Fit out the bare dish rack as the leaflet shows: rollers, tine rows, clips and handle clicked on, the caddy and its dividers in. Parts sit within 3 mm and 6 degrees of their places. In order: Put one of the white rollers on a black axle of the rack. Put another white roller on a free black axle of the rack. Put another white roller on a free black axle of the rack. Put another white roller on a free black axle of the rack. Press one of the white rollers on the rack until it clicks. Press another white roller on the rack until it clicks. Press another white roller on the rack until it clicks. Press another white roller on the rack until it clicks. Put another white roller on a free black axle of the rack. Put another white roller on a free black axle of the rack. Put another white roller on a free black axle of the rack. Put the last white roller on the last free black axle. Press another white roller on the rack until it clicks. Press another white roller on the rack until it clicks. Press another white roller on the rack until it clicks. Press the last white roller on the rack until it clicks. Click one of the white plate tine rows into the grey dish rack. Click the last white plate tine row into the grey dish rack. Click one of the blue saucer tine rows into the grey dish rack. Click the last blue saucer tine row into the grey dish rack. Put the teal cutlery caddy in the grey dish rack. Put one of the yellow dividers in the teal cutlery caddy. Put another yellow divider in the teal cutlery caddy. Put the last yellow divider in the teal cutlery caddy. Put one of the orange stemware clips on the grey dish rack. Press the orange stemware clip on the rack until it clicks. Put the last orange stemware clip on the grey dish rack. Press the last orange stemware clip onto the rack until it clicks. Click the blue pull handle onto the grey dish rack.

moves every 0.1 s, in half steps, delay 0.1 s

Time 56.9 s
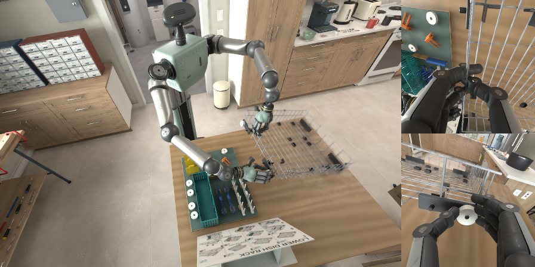C549 R563717366595530513523467409024t500476645i523515645m500518647r477519647e439674408 L562703421480595474595525520000t500497640i523513636m500488648r477503644e564623514

Rt500504499m500497499r500495498
R498496504t500502500m500499500r500498500
Rt500500499m500501500r500501500
Rt500499500 Li500505497
Ri500501500m500501500r500501500
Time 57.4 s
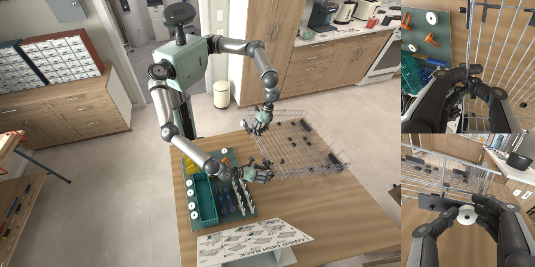C549 R563717365595530513523467409027t500475645i523515645m500519647r477520647e439674408 L562703421480595474595525519000t500497640i523513636m500488648r477503644e564623514

Rt500499500i500502500m500501500r500501500
Rt500497500i500504500m500503500r500503500
Rt500493500i500510501m500508500r500508500
R496496505t500488500i500514501m500512500r500511500
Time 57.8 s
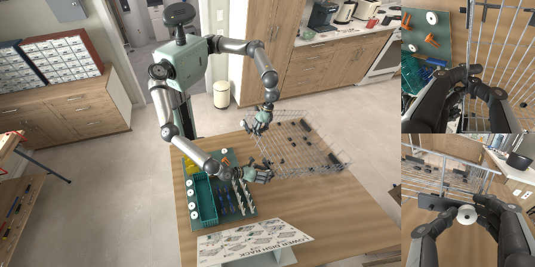C549 R563717365595530513523467409030t500473645i523518645m500521647r477522647e439674408 L562703421480595474595525519000t500496640i523513636m500488648r477503644e564623514

R483492504t500492500i500512501
R470488500t500496500
R460486496t500501500i500504500
R460486498
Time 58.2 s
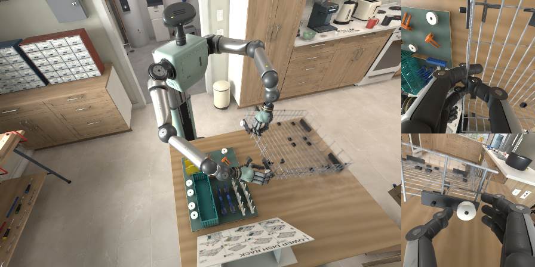C549 R558715364595530513523467409049t500465645i523531646m500532647r477532647e434674407 L562703421480595474595525519000t500497640i523513636m500488648r477503644e564622514

R474488500
R490494504500498500500
hold
hold
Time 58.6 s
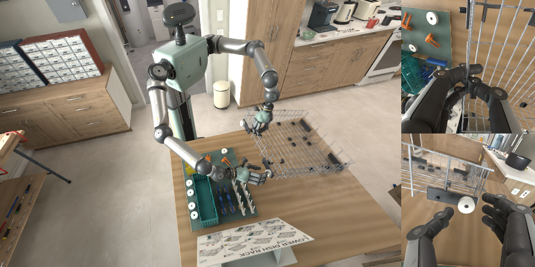C549 R555714364595530514524467409048t500466645i523532646m500532647r477532647e431674406 L562703421480595474595525519000t500496640i523513636m500488648r477503644e564622514

R486496514492490499500
R470492520482480497500
R457488525474472495500
R449488533469464496500
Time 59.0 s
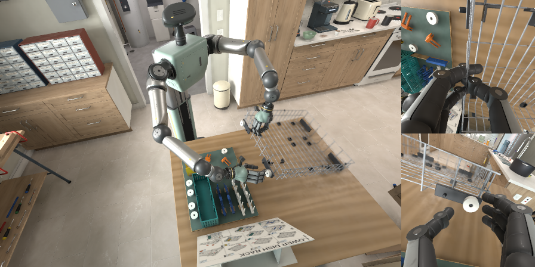C549 R551714366593530520532458415048t500466645i523532646m500532647r477532647e429673405 L562703421480595474595525519000t500496640i523513636m500488648r477503644e564622514

R441486538463456495500e492448477
R434486539459452494500e490440476
R426486536458450496500
R428488533460452496500
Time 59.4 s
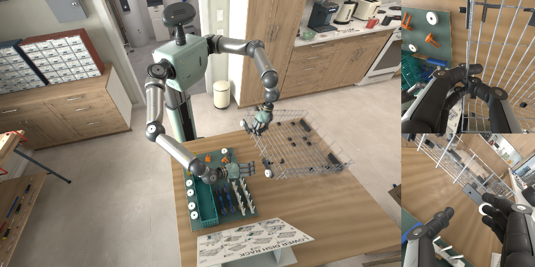C549 R538711374585535540553436444048t500466645i523532646m500532647r477532647e424663401 L562703421480595474595525519000t500496640i523513636m500488648r477503644e564622514

R433490526463458495500
R435494520467462495500
R431494514467460495500
R424494510463456495500
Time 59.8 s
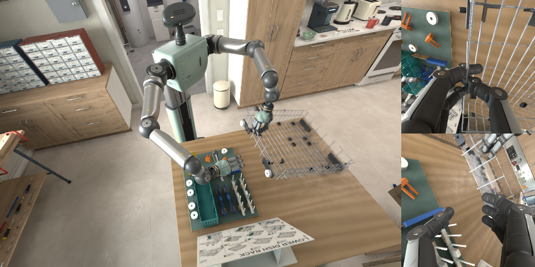C549 R521710378569546555562423487048t500466645i523532646m500532647r477532647e420649397 L562703421480595474595525519000t500496640i523513636m500488648r477503644e564622514

R415494501458452496500
R408494496457450495500 Li500506496
R406494487457448495500
R405494478456446497500
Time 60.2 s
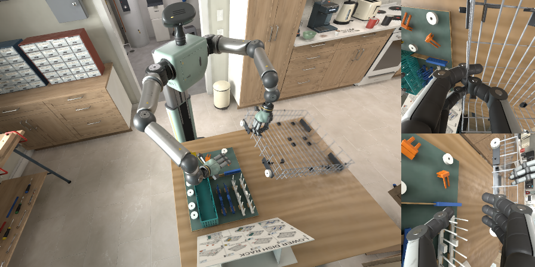C549 R504710377553560560557422527048t500466645i523532646m500532647r477532647e420638395 L562703421480595474595525519000t500496640i523513636m500488648r477503644e564622514

R409492468454446496500
R410492460454448496500
R412494452452448495500e526460506
R418496446455448494500e524476504
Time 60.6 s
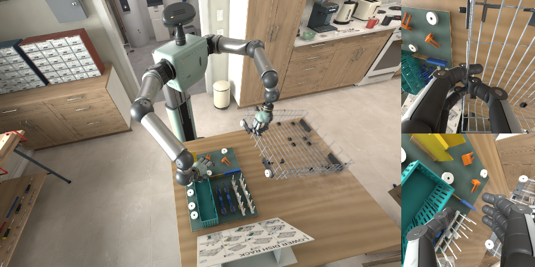C549 R481710367532580551530440574048t500466645i523532646m500532647r477532647e422621396 L562703421480595474595525520000t500496640i523513636m500488648r477503644e564622514

R423508440454448496500e518490503
R431522436456450497500e512508498
R440540440460454496500e507530494 Lr500505497
R453552448467462497500e503540493
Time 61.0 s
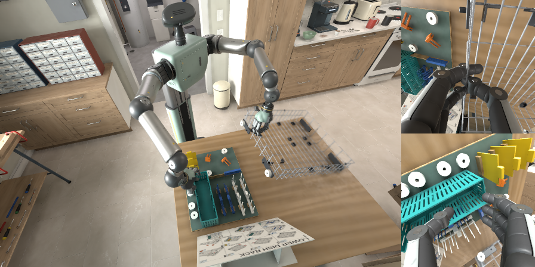C549 R466715353520592534497466594048t500466645i523532646m500532647r477532647e422622396 L562703421480595474595525520000t500496640i523513636m500488648r477503644e564622514

R462550456473470497500e504538495
R472538469479478498500e502530496
R486518486487490499500e503522497
Re507510499
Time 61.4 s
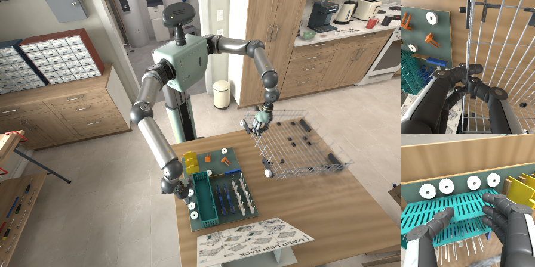C549 R460724344516596523481480596048t500466645i523532646m500532647r477532647e420628395 L562703421480595474595525520000t500496640i523513636m500488648r477503643e564622515

hold
hold
hold
R497524503
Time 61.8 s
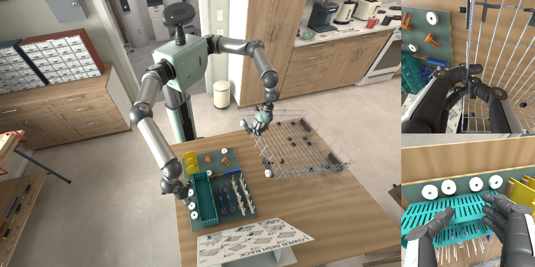C549 R460724344516596523481481596048t500466645i523532646m500532647r477532647e419628395 L562703421480595474595525520000t500496640i523513636m500488648r477503643e564622514

R493552501e529548497
R494570504
R496572505
R498562506
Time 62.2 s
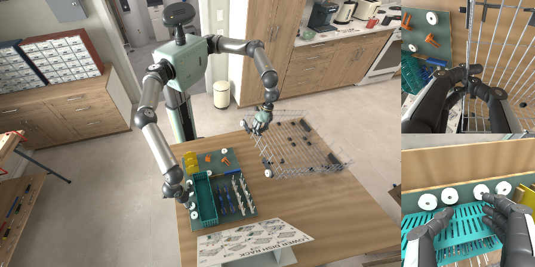C549 R459739344516596523481480596048t500466645i523532646m500532647r477532647e424638395 L562703421480595474595525520000t500496640i523513636m500488648r477503643e564622514

R500542504498500499500 Lr500505498
R500522506
R495508507
R482508501t500497501
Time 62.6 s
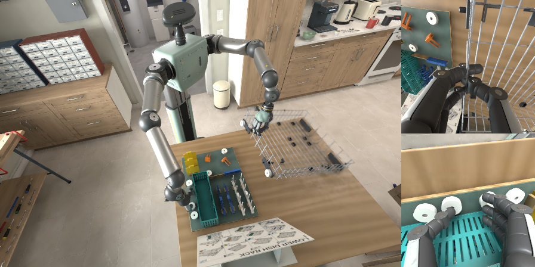C549 R459744344517596521481482596046t500469644i523532646m500532647r477532647e425641396 L562703422480595474595525520000t500496640i523513636m500488648r477503644e564622514

R471508497 Lr500506497
R472506499t500495501
R483502504t500494502
R491484507t500493502
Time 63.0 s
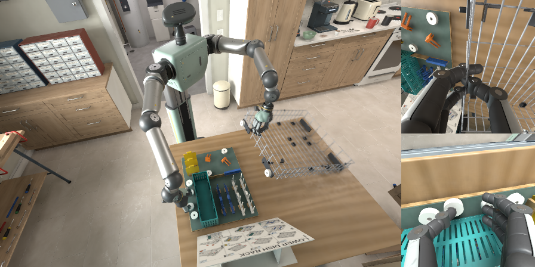C549 R456744342517596521480482596044t500470644i523532646m500532647r477532647e425642396 L562703422480595474595525520000t500496640i523513636m500488648r477503644e564623514

R494460508t500492502
R499440508t500497501e501474498
R501430509t500501500e503474499
R498434510t500502499 Lr500505497
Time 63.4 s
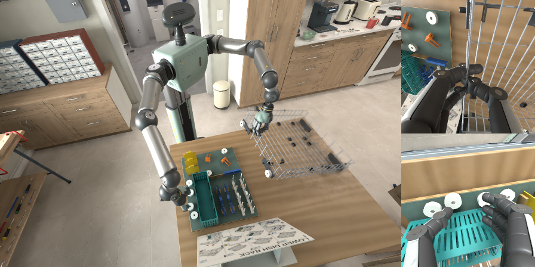C549 R456735342517596522481481596051t500464646i523532646m500532647r477532647e422637395 L562703421480595474595525520000t500496640i523513636m500488648r477503644e564622514

R499442508t500502499
R497466507
R499486508
hold
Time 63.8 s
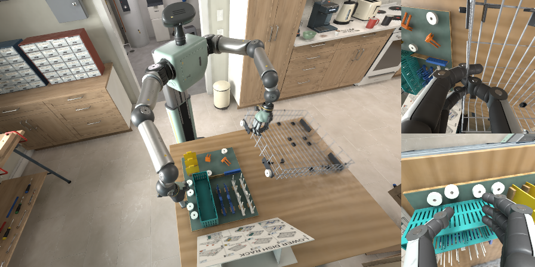C549 R456726342516596522481481596048t500466645i523532646m500532647r477532647e420631395 L562703421480595474595525520000t500496640i523513636m500488648r477503644e564622514

hold
hold
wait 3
R499498508
hold
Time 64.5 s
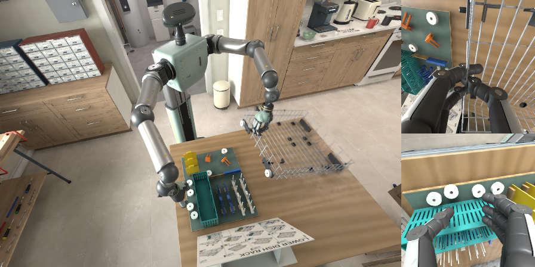C549 R456726343516596522481481596048t500466645i523532646m500532647r477532647e420631395 L562703421480595474595525520000t500496640i523513636m500488648r477503644e564622515

hold
hold
R498504499496508505500
R500510496492516510500
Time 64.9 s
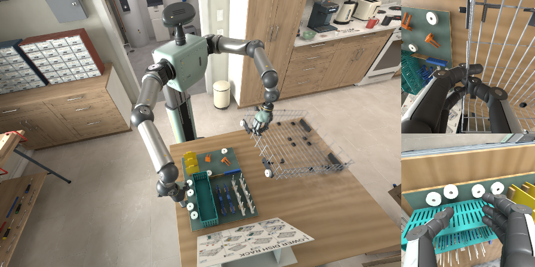C549 R456727342516597521483482597048t500466645i523532646m500532647r477532647e419632395 L562703421480595474595525520000t500496640i523513636m500488648r477503644e564622514

R499516491490520513500
R498520488489524515500
R498522488489524517500
R501520487489524515500
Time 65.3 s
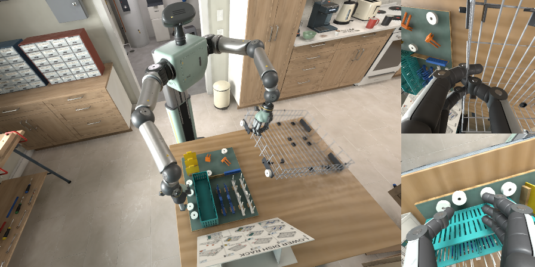C549 R456732338508599512501488599048t500466645i523532646m500532647r477532647e420634395 L562703421480595474595525520000t500496640i523513636m500488648r477503644e564622514

R500516489490522513500
R500512494491518511500
R501506498492510508500
hold
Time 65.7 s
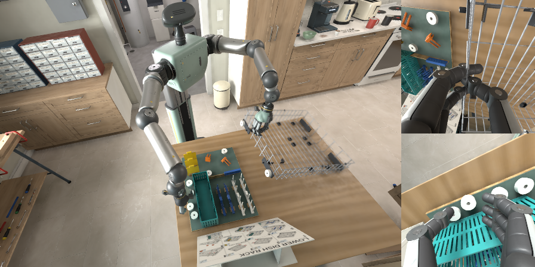C549 R456735336500600505515495599048t500466645i523532646m500532647r477532647e424636395 L562703421480595474595525520000t500496640i523513636m500488648r477503644e564622515

hold
hold
hold
R500514511
R503530514
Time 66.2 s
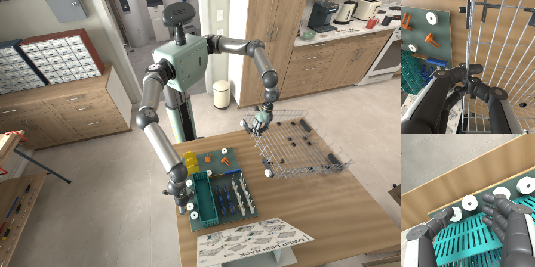C549 R456735335500600505515495599048t500466645i523532646m500532647r477532647e424636395 L562703421480595474595525520000t500496640i523513636m500488648r477503644e564622514

R502544512
R501546507 Lr500505498
R500540506
R498526506
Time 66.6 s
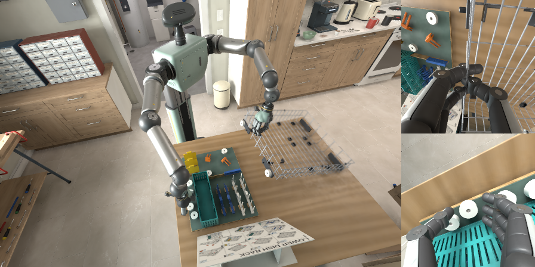C549 R457746337500600505515495599048t500466645i523532646m500532647r477532647e427642396 L562703421480595474595525520000t500496640i523513636m500488648r477503644e564622514

R498512506 Lr500505497
R500502506 Lm500529486
hold
hold
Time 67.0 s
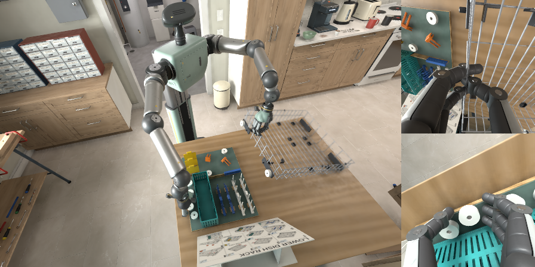C549 R457749337500600505515495599048t500466645i523532646m500532647r477532647e427644396 L562703421480595474595525520000t500496640i523513636m500488648r477503644e564622515

R498494506t500502500i500499500m500498500r500498500
Rt500505500i500495500m500494500r500494500
Rt500508500i500492500m500491500r500491500
R500498506t500511500i500489500
Rt500505500i500495500m500494500r500494500
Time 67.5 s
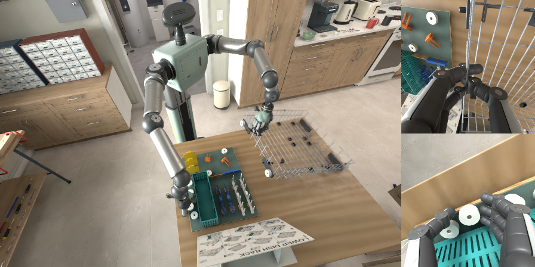C549 R456748336500600505515495599040t500470645i523528646m500527647r477527647e427644396 L562703421480595474595525520000t500496640i523513636m500488648r477503644e564622514

Rt500505500i500495500m500495500r500495500
R498496506t500505499m500496499r500496499
R498496506500500500500t500519493i500491497m500490496r500490496
Rt500529486i500487495m500485494r500484494
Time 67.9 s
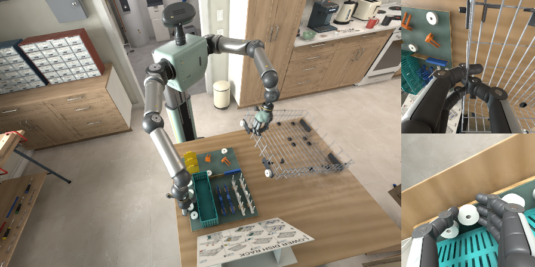C549 R457749337500600505515495599029t500476645i523520646m500522647r477522647e428644396 L562703421480595474595525520000t500496640i523513636m500488648r477503644e564622514

R498494506t500527488m500486495
R500482506t500520492i500495499m500488497r500485496
R501464507t500512496i500502502m500492499r500486496
R499446508t500508498i500504503m500493499r500487497
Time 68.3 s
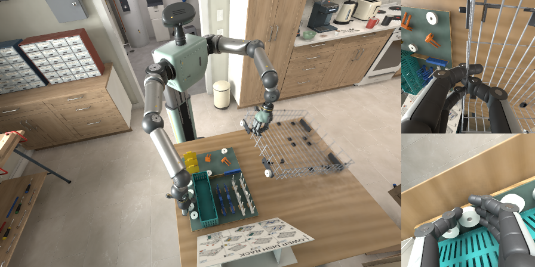C549 R457746336500600505515495599019t500483643i523509642m500520646r477524647e426641396 L562703421480595474595525520000t500496640i523513636m500488648r477503644e564622515

R497436507t500506498i500505501m500494498r500489497
R497436507t500505499i500504501m500495499r500491498
R498444506t500504499i500504501m500497499r500492498
R498464506t500503499i500503501m500498499r500490497
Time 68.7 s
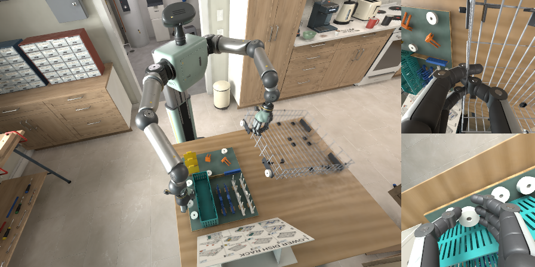C549 R457734337500600505515495599021t500480644i523514645m500519646r477524647e422634395 L562703421480595474595525520000t500496640i523513636m500488648r477503644e564622514

Rt500503499i500503501m500499500r500491498
Rt500503499
Rr500492498
R500492506
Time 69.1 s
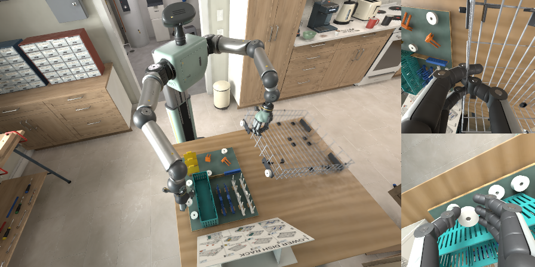C549 R456731337500600505515495599022t500479644i523517646m500519646r477523647e421634395 L562703421480595474595525520000t500496640i523513636m500488648r477503644e564622514

R500466506
R501438507502502501500
R512424522509512499500
R526428541517522501500e542464503
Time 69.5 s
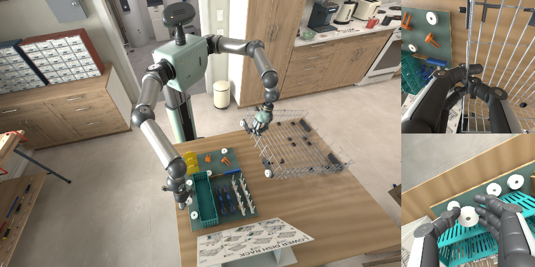C549 R457723337500600506516494598022t500479644i523518646m500519646r477522647e421629395 L562703421480595474595525520000t500496640i523513636m500488648r477503644e564622515

R542452561528536501500t500506498e567470506
R555478575536546502500i500499500m500499499r500491497e584494507
R560494584540552502500t500507498e577512508
R561500586542554503500e557514504
